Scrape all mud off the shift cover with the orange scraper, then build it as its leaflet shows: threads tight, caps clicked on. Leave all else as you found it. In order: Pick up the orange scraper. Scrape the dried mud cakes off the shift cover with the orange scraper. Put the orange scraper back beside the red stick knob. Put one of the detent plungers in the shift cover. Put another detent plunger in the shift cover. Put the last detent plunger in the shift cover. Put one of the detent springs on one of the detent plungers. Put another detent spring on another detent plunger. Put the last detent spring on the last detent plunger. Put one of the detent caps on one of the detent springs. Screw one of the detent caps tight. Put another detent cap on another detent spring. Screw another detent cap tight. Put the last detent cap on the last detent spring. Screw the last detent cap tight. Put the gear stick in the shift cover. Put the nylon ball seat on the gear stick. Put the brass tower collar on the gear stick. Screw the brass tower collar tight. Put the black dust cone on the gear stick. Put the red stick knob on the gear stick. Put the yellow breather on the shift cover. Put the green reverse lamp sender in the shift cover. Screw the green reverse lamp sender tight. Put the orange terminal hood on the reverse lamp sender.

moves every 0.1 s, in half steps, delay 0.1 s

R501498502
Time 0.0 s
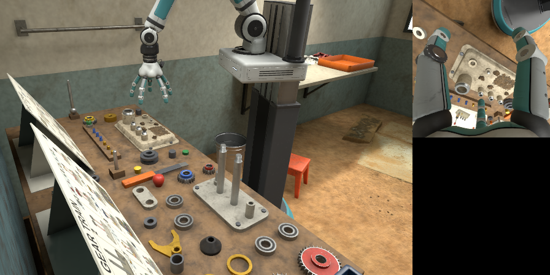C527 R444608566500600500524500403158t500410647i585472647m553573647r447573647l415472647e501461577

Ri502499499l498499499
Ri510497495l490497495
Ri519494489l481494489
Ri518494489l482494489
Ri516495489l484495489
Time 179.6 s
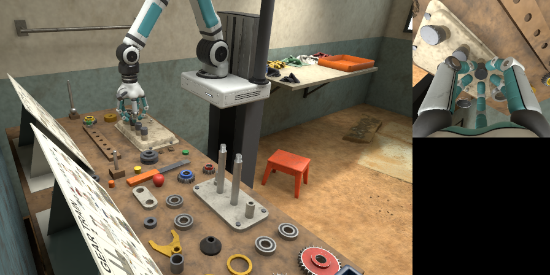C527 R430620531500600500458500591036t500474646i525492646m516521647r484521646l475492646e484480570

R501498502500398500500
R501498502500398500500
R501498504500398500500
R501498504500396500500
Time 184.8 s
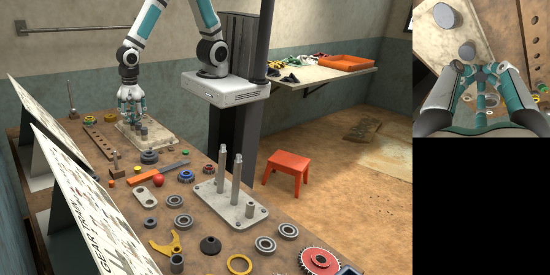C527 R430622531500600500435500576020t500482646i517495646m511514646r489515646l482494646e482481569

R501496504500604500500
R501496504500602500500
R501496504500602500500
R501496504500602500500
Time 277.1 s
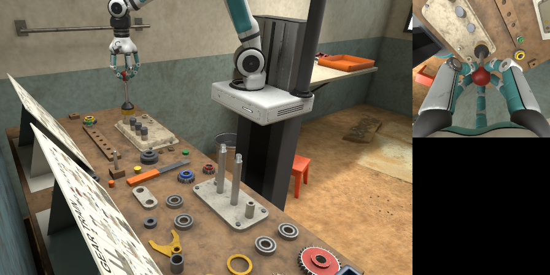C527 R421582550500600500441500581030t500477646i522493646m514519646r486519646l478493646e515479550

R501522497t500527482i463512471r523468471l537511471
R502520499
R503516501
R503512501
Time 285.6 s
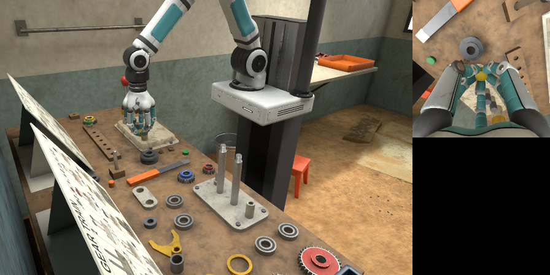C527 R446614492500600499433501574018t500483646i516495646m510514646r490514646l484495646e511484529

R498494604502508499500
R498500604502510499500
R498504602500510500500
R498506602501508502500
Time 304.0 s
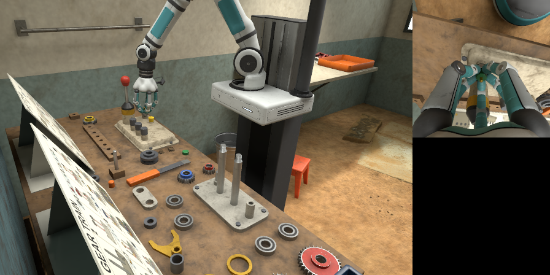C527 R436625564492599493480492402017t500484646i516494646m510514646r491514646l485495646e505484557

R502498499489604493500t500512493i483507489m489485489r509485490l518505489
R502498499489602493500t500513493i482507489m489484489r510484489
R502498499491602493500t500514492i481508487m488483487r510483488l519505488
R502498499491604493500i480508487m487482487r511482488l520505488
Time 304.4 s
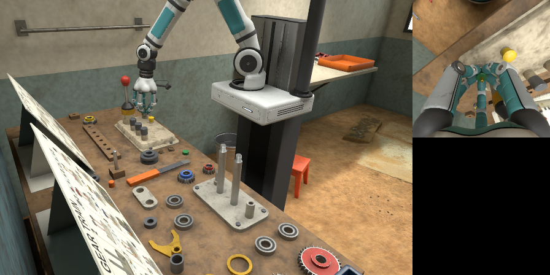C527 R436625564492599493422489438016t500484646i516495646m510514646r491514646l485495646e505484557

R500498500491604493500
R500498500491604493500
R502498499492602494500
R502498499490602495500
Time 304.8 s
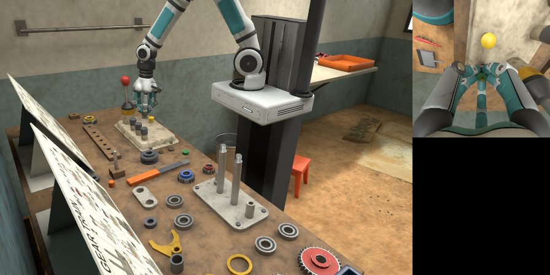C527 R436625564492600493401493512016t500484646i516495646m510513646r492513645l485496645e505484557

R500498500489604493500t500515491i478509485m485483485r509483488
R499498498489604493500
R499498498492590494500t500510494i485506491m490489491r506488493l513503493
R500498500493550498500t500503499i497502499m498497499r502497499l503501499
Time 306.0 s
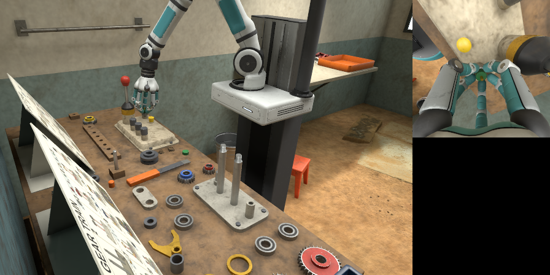C527 R436624563488599489422497563026t500478646i520493646m513517646r489517645l481493645e506483557

R503500501512396511500l498500501
R503498501512396511500
R500498500513398512500
R500498500513398512500
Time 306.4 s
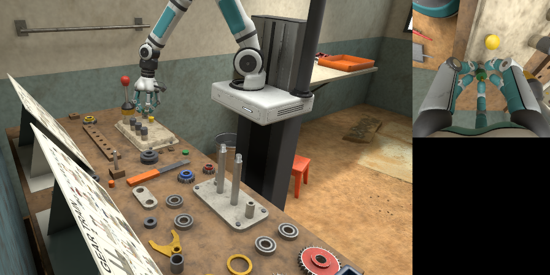C527 R436624564489599489402487488034t500475647i524492647m515521647r486520646l476492647e506483558

R502500499512398511500
R502498499512398511500
R501498502512398511500
R501498502513398512500
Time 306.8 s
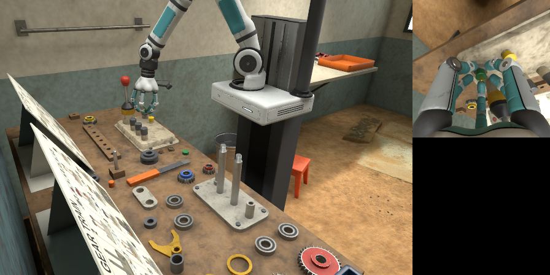C527 R436624563488599489440484421034t500475647i524492647m515521647r486520646l476493647e506483557

R502500499513398512500
R502500499512398511500
R503498501512398511500
R501498502511418507500t500503500i496502500m498497500r501498501l503501500
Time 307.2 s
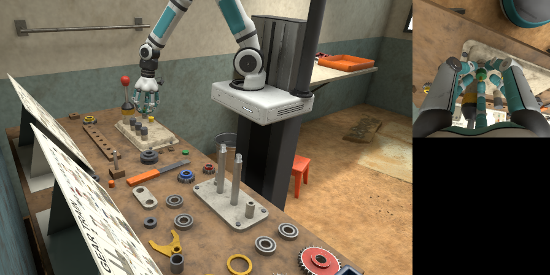C527 R436624563488599489515491401034t500475647i524492647m515521647r486520646l476493647e506484558

R500502500510458499500t500507500i493503500m496494500r503495501l507502500
R499502498509490495500t500510500i490504500m494492500r505493500l510503500
R501500497503500497500t500505500i494502500m496495500r504495500l505502500
Rt500505499i498500499m496495499r504495499l506502499
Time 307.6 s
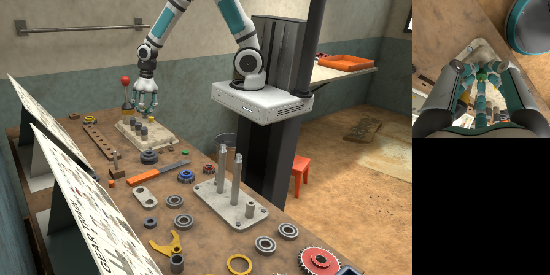C527 R436625563491599493550498414023t500481647i519494647m512516647r488517647l481494647e505484557

Ri494502497r502497498l504501498
Rt500507496i489504494m494492495r505493495l509503495
Rt500508496i488504494m494491494r505493495l510503494
R501500502500506500500t500509496i488505494m493491494r506492495l511503494
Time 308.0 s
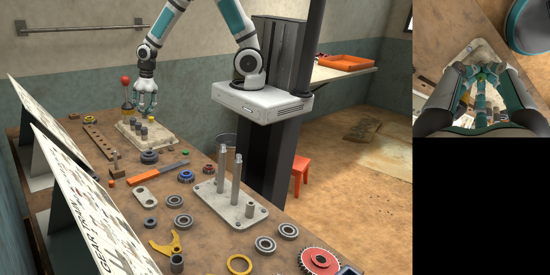C527 R436625563492599493550498414018t500483647i516494647m510514647r490513646l484495647e505484557

R500500500497540497500t500509495i488505493m494491494r507491494l512504493
R500500500494580494500t500510495i487505493m493490494l513504493
R502500499492598494500t500511494i486505492m492489493r508489493l514504492
R502498499492602494500i485505492m492488492r509488492l515504491
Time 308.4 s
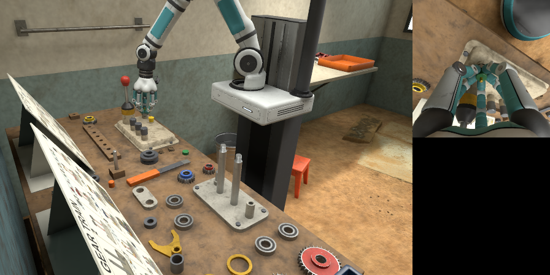C527 R436625564492599493512494401017t500484647i516495647m510513647r490514646l485496646e505484557

R502498499491604493500t500512494i484506491m491487491r509487491l516504491
R502498499491604493500t500512493i483506490m490485490r510486490l517504490
R502498499491604493500t500513492i482507489m489485489r510485489l518504489
R502498499491602493500t500514492i481507488m488484488r511484488l519505488
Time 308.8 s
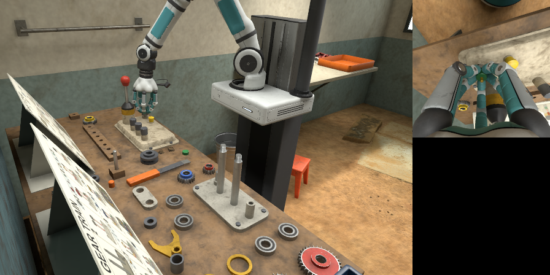C527 R436625564492599493438490422016t500484646i515495647m510514647r491514646l485496646e505484557

R500498500491602493500i480507488m487483487r511483488l520505488
R499498498492604494500t500515491i479508486m487482486r511482487l521505487
R501498497492604494500i478508486m486481486r511481487
R499498498489604493500
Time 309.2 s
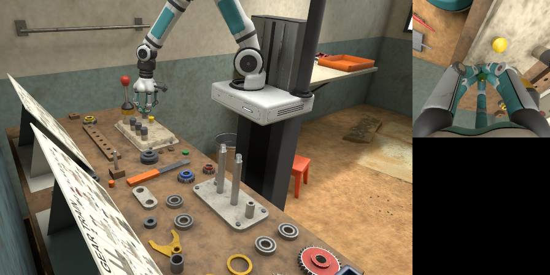C527 R436625564492599494401491490016t500485646i516494647m511513647r491513646l485496646e505484557

R499498498489602493500
R499498498489602493500t500516491i478510485m485482485r510481487l521503487
R499498498489604493500
R499500498490604495500
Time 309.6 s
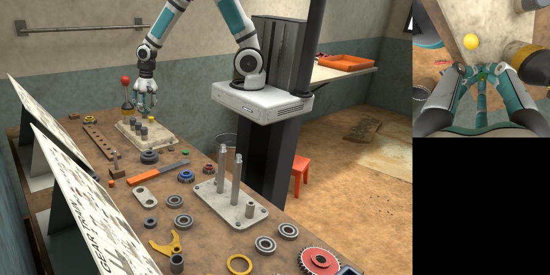C527 R436625564492600494423498564016t500484646i516493647m511513647r492513646l485497645e505484557

R499498498490592495500t500512494i484508490m488488491r506486492l515501492
R499498498493554498500t500504498i495503498m496497498r502496498l505501498
R499498498494518502500t500500499i501500500m500501500r500501500l499500500
R499498498493502505500m501501500r500501500
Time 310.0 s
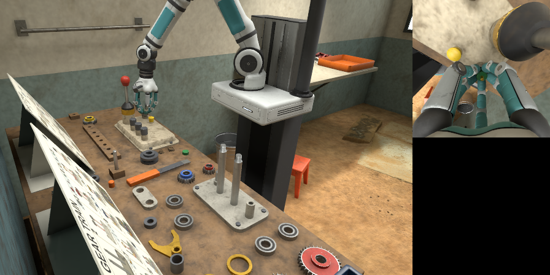C527 R436625564492599494467503594017t500483647i517493648m511513647r491514646l485496646e505484556

R500496500493490509500t500499500r500501500l499500500
R501496502498452511500t500499500i501500500m501500500r500501500
R500498500506414511500t500496500i503499500m502502500r499503500l498499500
R500500500512400511500t500493499i507498499m504505499r496506499l493498499
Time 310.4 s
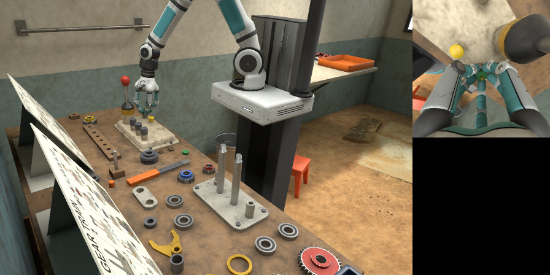C527 R436624563488599489445503583021t500482647i518493648m512514647r490516646l483495646e506483557

R500500500513398512500t500494500i506499499m503505499r494507500l492497499
R501498502512398511500r496504500l493497500
R503498501512398511500m500502500r498501501l497498501
R502500499512396511500l500500501
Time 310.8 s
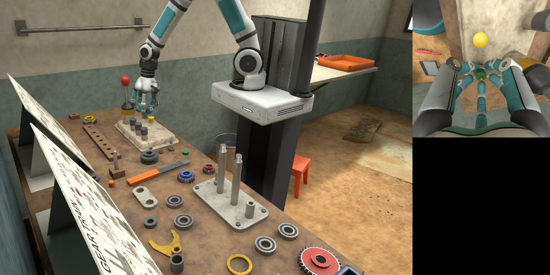C527 R436624564488599490403491520034t500476647i523492647m515519646r485522646l476492646e506484557

R502500499512396511500m499501500l501500501
R501498502512398511500r500499500
R501498502513398512500
R502498499513398512500
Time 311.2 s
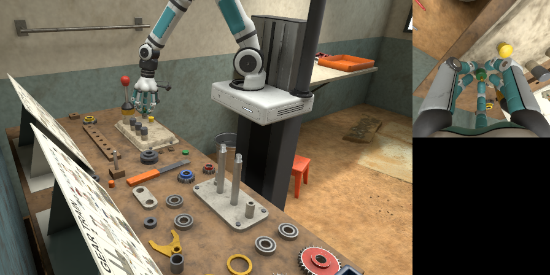C527 R436624564488599489418484444034t500475647i524492647m514520646r485521646l476492647e506484558

R502498499512398511500
R502498499512398511500
R501500502512398511500
R501500502512398511500
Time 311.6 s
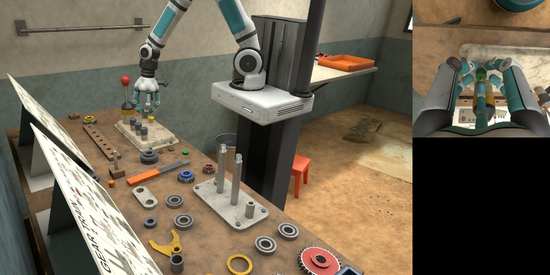C527 R436624563488599489483488402034t500475647i524492647m514520646r485520646l476492647e506483557

R502498499512398511500
R502498499512414509500t500503500i497502500m499498500r501498500l503501500
R500500500508454499500t500507500i494503500m497495500r503495500l506502500
R500502500506488494500t500510500i491503500m495492500r505493500l509503500
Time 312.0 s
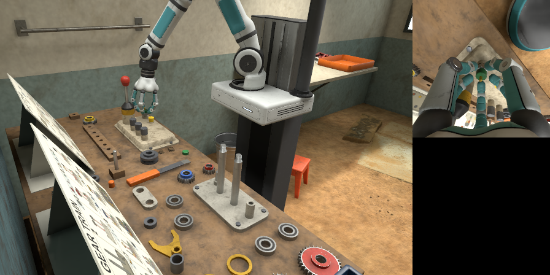C527 R436624563489599490545496411033t500476647i523492647m514520646r485520646l476492647e506484557

R500502500505500496500t500505500i494502500m494492500r506492500l506502500
Rt500506500i494502500m497496500r503496500l506502500
Rt500500499i499500499m500500499l505502499
Rt500507496i491503495m495493495r505494495l509503495
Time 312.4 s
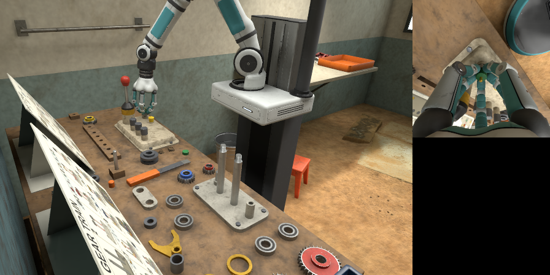C527 R436625564492599493550498414019t500483648i517494648m511514648r489514648l483495648e505484557

R502500499497516499500t500513493i483506489m489486490r510487490l516505490
R502500499494556496500t500514493i481506489m488484489r511485489l517505489
R502498499494590494500t500512493i483506490m489486490r509487491l516505490
R502498499494602494500t500514492i482506489m488484489r511485489l518505488
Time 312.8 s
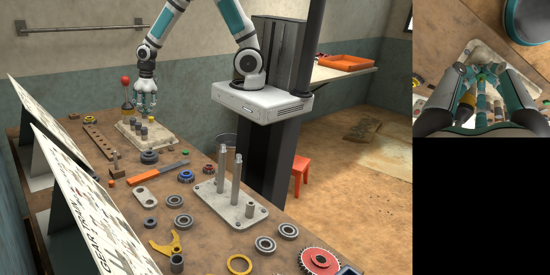C527 R436625564492599493524495403016t500484647i515495646m510513646r490513646l485495647e505484557

R502498499492604494500t500515491i480507487m487482487r513483487l520506486
R502498499489604493500t500516491i479507487m486481486r513482486l521506486
R502498499489602493500
R501498497491602493500m485481485
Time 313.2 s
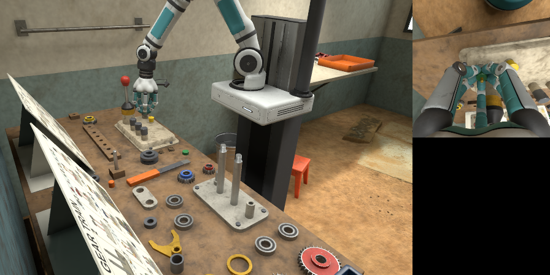C527 R436625564492599493447490416016t500485646i515495646m510513647r490513646l485496646e505484557

R501498497491604493500
R501498497492604494500
R499498498490604495500t500515491i480509486r512481486l521504487
R499498498489604493500
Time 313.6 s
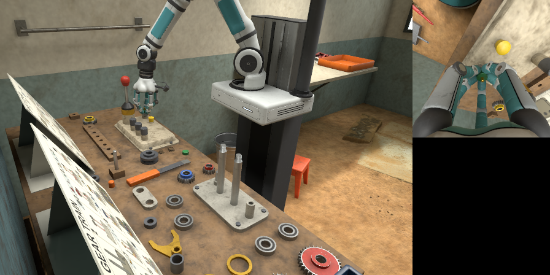C527 R436625564492600494405491469016t500485646i515494647m511513647r491514646l485497646e505484557

R499498498489602493500
R499498498489602493500i479511485m482482483r511481486l521502487
R499498498489604493500
R497500499490604495500
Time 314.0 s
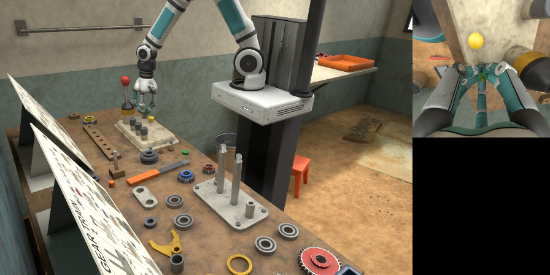C527 R436625564493600494416497554016t500485646i516494647m512513647r492514646l485497646e505484557

R497500499490604495500i479512485r510480487l521501488
R497498499490580497500t500508496i489507493m490491493r505490494l511501495
R497498499494536500500t500501500i500501500m500500501r500500501l500501500
R499498498493508505500t500500499i501500500m501501501l500501500
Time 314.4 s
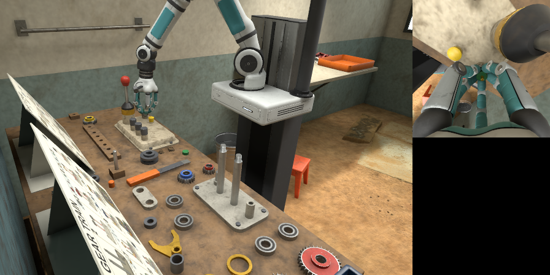C527 R436625564493600495466503594017t500484647i516493647m512513647r491514646l485496646e505484556

R500498500490502508500t500500499m501501500r500501500l499500500
R501498502493476509500t500500499i501500499r500501499l500500499
R498498501502434512500t500499499m501501499r500502499l499500499
R498498501508406512500t500495500i505498499m503504499r498505500l496499499
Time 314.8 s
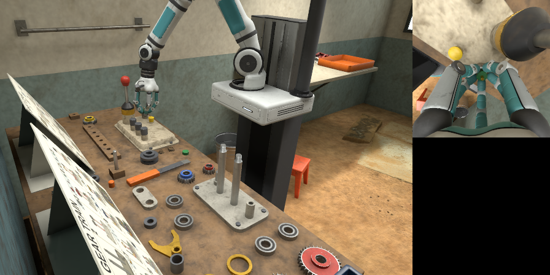C527 R436625564489599490454504589020t500482647i518493647m513514647r490515646l483496646e506484557

R500498500512398511500t500492500i507498500m503506499r495507500l492498499
R500500500513398512500i506499500m502505500l492497500
R503500501513398512500t500497500i503500500m500503500r497502501l496498501
R503498501512398511500
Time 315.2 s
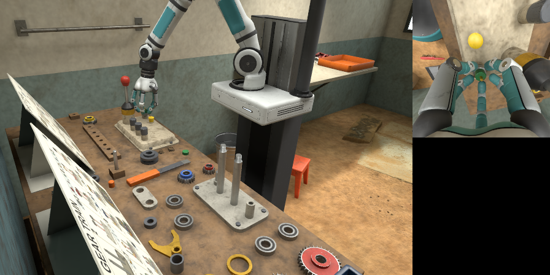C527 R436625563488599490406492532034t500475647i523492647m515519647r486521646l476493646e506484557

R502498499512398511500
R500498500512396511500r500499500
R501498502512396511500
R503500501512398511500
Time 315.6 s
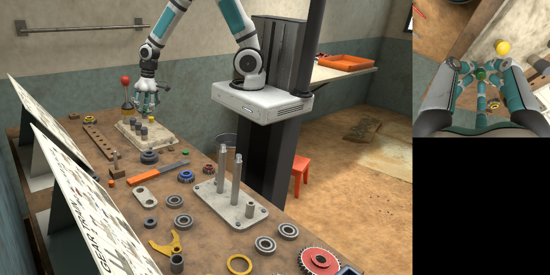C527 R436625563488599489412485454034t500475647i524492647m515520647r486521647l476493646e506484558

R502500499513398512500
R502498499513398512500
R500498500512398511500
R501498502512398511500
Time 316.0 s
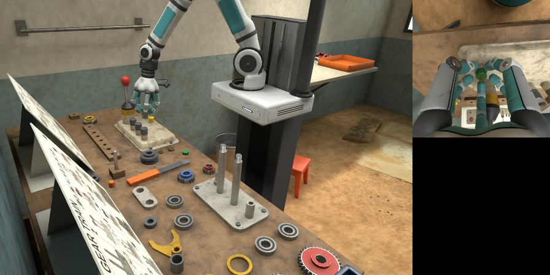C527 R436625563488599489472486405034t500475647i524492647m515520647r485521647l476493646e506484558

R503498501512398511500
R502498499512400511500m499500500r500499500
R502500499510430505500t500504500i496501500m497497500r502496500l504501500
R500502500509470497500t500508500i493502500m495494500r505493500l507502500
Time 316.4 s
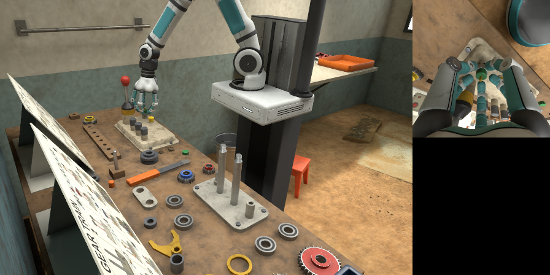C527 R436625563489599490545496411033t500475647i524492647m514520647r485520647l476493647e506484558

R499502498507494495500t500510500i490503500m494491500r506491500l510503500
Rt500502499i496501498m498497498r503496498l504501498
Rt500507496i489504494m493491494r507491494l511503494
Rt500512492i482506488m489485488r510486488l516505489
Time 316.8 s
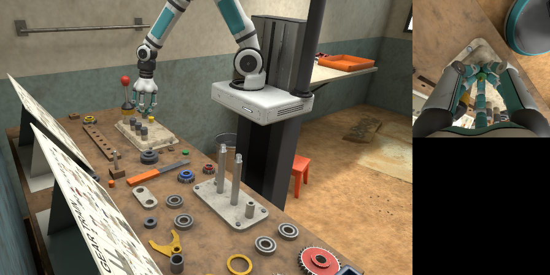C527 R436625563492599493550498414019t500482647i518494647m511515647r490514647l483495647e505484557

R501498502500502500500t500511494i486505492m491488492r508489492l513504493
R501498502497532497500t500510495
R500498500494574496500i489504494m493488493
R500498500492596494500i488504493m492487492r509489492l514504492
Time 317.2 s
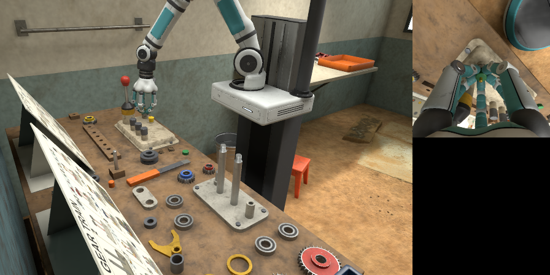C527 R436625563492599493541497409016t500483645i515495645m509514645r490513645l484495645e504484557

R500498500491602493500t500512494i485505492m491485490r510487490l515504491
R503498501491604493500t500514492i482506489m488483487r512484488l518505489
R502498499492604494500
R502498499492602494500
